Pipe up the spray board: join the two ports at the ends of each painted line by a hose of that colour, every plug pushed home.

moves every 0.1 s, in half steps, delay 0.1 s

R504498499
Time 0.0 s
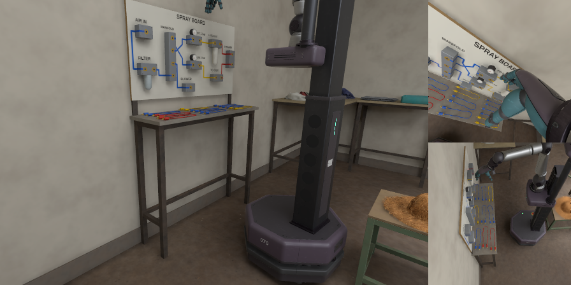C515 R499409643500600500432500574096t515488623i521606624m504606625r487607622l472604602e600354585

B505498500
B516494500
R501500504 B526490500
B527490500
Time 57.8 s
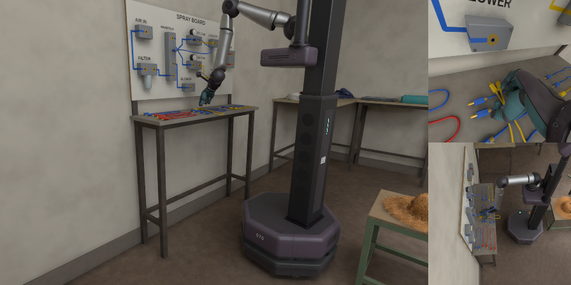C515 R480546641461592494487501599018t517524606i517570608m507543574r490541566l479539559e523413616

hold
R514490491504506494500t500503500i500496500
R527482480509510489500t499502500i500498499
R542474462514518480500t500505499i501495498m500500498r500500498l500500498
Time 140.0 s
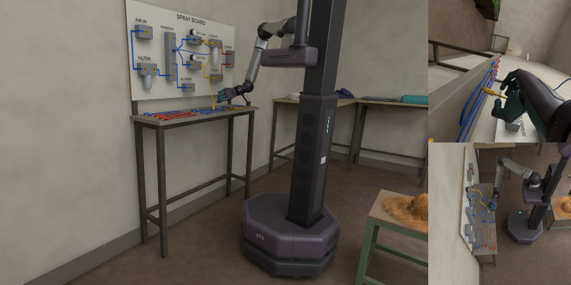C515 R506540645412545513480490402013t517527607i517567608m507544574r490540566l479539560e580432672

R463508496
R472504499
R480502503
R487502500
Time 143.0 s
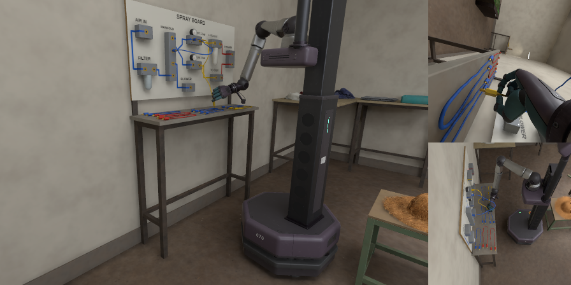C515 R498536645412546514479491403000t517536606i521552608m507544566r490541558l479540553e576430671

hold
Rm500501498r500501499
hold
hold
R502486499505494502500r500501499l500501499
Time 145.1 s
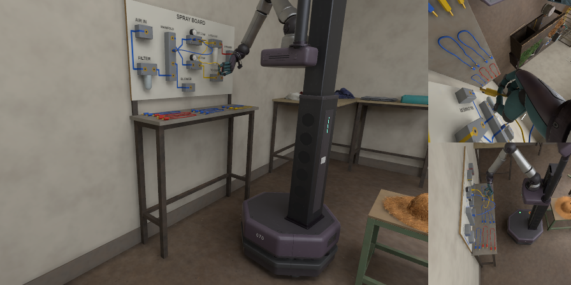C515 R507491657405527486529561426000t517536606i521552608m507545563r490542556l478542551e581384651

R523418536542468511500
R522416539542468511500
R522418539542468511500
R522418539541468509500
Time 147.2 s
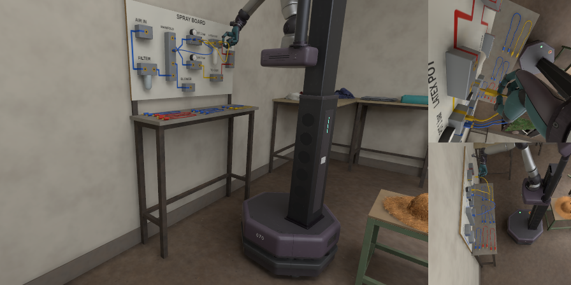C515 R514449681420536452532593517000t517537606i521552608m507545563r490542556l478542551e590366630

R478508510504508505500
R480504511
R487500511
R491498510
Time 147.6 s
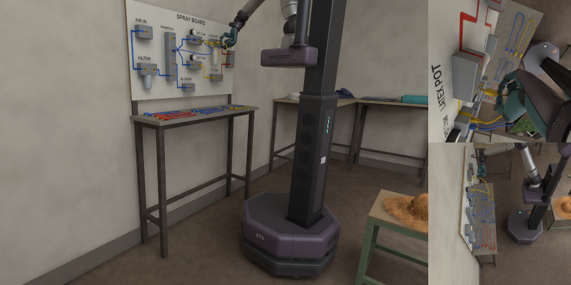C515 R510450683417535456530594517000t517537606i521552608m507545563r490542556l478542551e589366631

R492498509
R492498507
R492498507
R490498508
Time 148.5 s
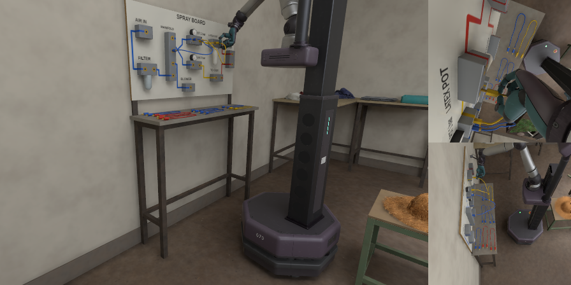C515 R508451684417535456530594517000t515537605i521552608m507545563r490542556l478542551e587368633

R513496494500498500500
R516494490499496498500
R518494490
R519494487499494496500
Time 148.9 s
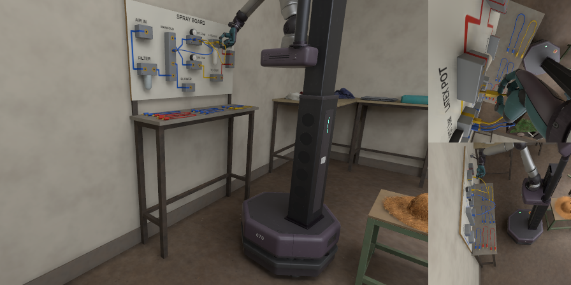C515 R509450684417535456530594517000t515537605i521552608m507545563r490542556l478542551e588367632

R519494487497494497500t503507497i500492495r500501500
R518494490497494497500t502505498i499494497
R513494494t502504499i499495498
hold
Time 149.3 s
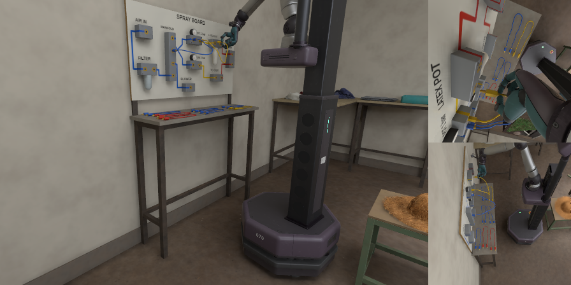C515 R512450682419536453532593517000t516537606i520552608m507545563r490543556l478542551e589367631

Ri501495497l500500501
hold
Ri501494497
Rt502506497i501494496l501500500
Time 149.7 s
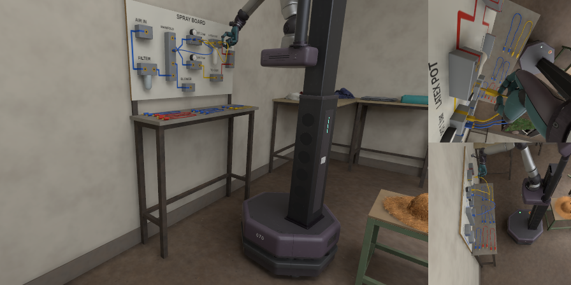C515 R513449682420536452532593517000t516536606i519552609m507545563r490543556l478542551e589366631

hold
hold
R498502501503496501500i501493496
R491506505503494503500
R488506508503492503500t502507497
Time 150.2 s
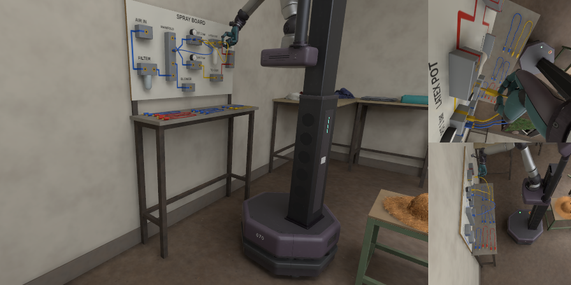C515 R513449682420536452532593517000t516536606i519552608m507545563r490543556l478542551e589366631

R487504511
R489500510
R488498508
R490498508
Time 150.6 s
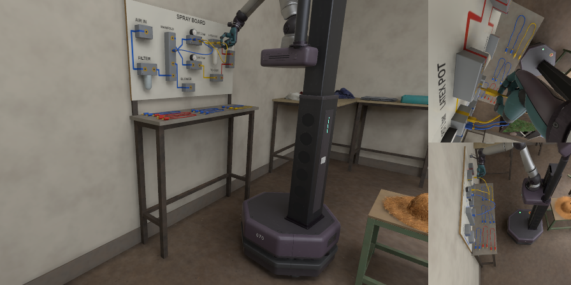C515 R511450683421536450530593519000t516536606i519552608m507545563r490543556l478542551e588368634

R490500508t503508497
R492500507i502492495
R494498506
R495498504t503508496
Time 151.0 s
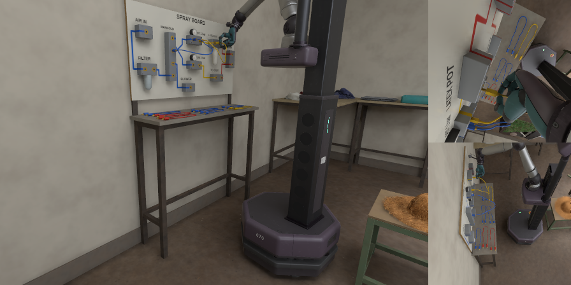C515 R509450685421536450530593519000t516536606i519552608m507545563r490543556l478542551e587369635

Rt503509496i500490494
Rt502510495
hold
hold
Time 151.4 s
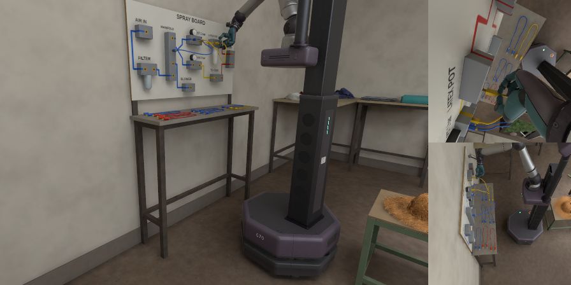C515 R508450685421536450530593519000t516537606i519552608m507545563r490543556l478542551e586370636

R493496504497512499500
R490494508496520495500t504515492i503485490
R487492511496520495500t505520487i505480484
R486492513t505521487
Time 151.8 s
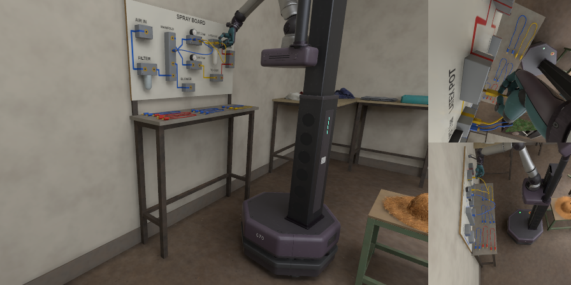C515 R508450686420536453532593517000t515537606i519552608m507545563r490543556l478542551e586369635

R484492514
R480494515
R477494519
R476496521
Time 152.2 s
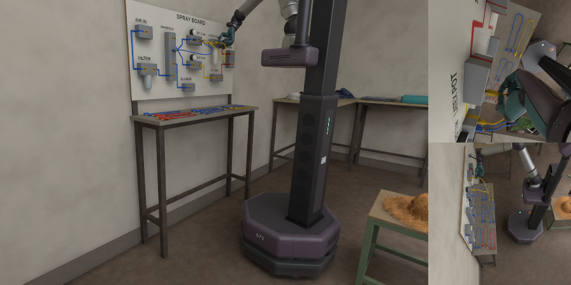C515 R507450687418537457534593514000t514539605i519552608m507545563r490543556l478542551e585370635

hold
hold
hold
hold
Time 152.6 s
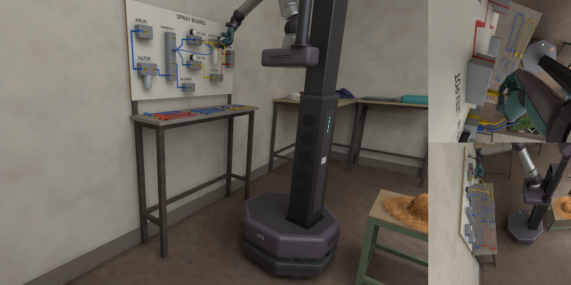C515 R506450687418537456535593513000t514539605i519553608m507545563r490543556l478542551e584370636

R492496509
R500498500500500500500t506513492i504485489m500500502r500499501l501499501
R502498499t505502498i501499496m500498504r500498505l501497503
R502498499t504492501i499510499m499500507r500499506l501498507
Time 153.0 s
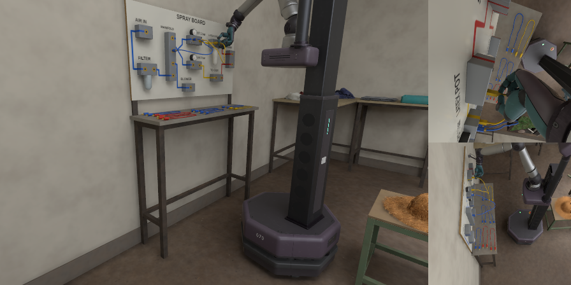C515 R506450687418537457535593513000t514539605i519553608m507545564r490543557l479541552e584370635

R504498501t504490503i499511500m499499509r500499504
R508498504t503490503i498511501l500500504
R513494506t503492502i499504501r500500502
R520490508t501498500r500500502l500500501
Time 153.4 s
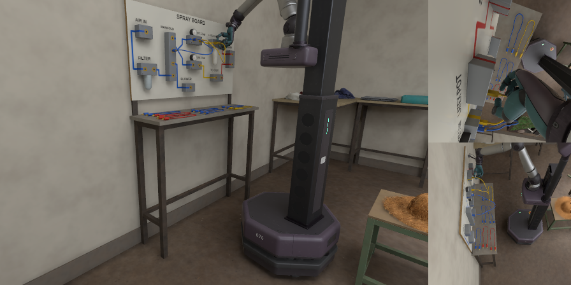C515 R506450688418537457535593513009t518530607i518564608m506543573r490541562l479540558e585370635

R531486510t499502499
R541482509i500499500r500500502
R549484496505496502500
R553488475510490503500r500499501
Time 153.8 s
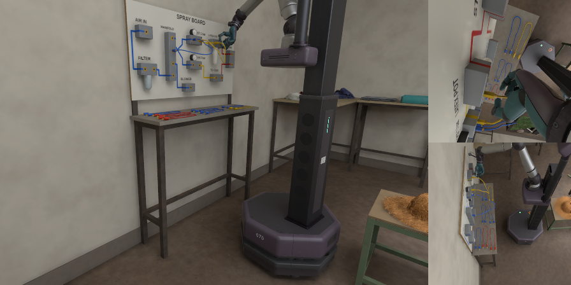C515 R510448689418537456535593513010t518529606i517565608m506543574r490541565l479540559e586369635

R557496444516482505500r500499501
R559504419523476505500
R555514390527472505500
R549526371530470507500
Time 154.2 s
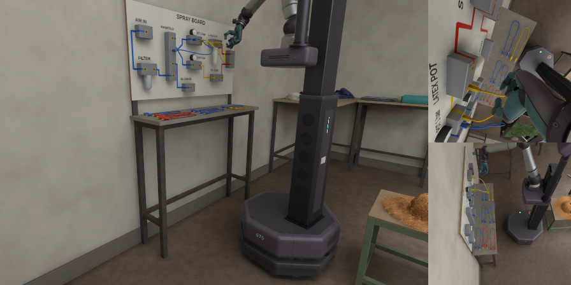C515 R519447681421539452530592525009t517530606i517565608m506543574r490540566l479540559e591364628

R534536359530470507500
R520546356530470507500
R505554354530470507500
R493562356530470507500
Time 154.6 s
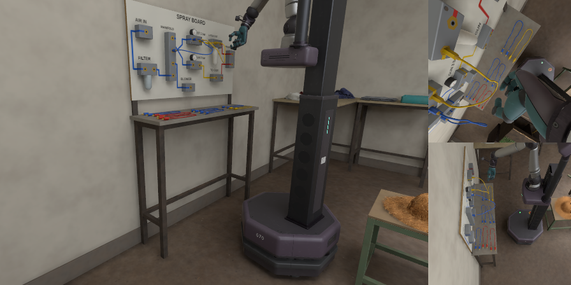C515 R524452662427543448522588541009t517530606i517565608m506543574r490540566l479540559e596358612

R482566360530470507500
R471570366530470507500
R460572372530470507500
R453576375530470507500
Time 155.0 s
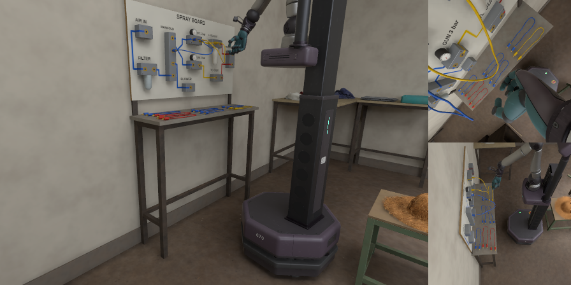C515 R521464638434550443509580560009t517530606i517565608m506543574r490540566l479540559e597355602

R445578382528470507500
R439582385528470507500
R431584392530470507500
R426584396530472507500
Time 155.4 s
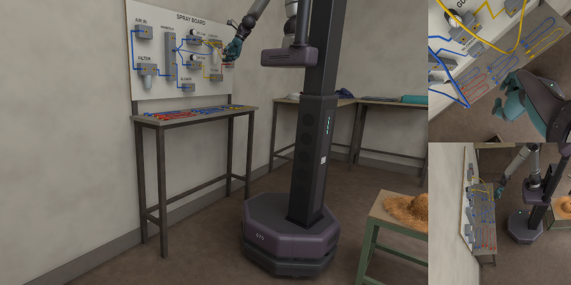C515 R513475621441556441497571570009t517530606i517565608m506543574r490540566l479540559e593357607

R418584403530472507500e388566610
R414584409530472509500e365580593
R407586414530470509500
R404588417530470509500
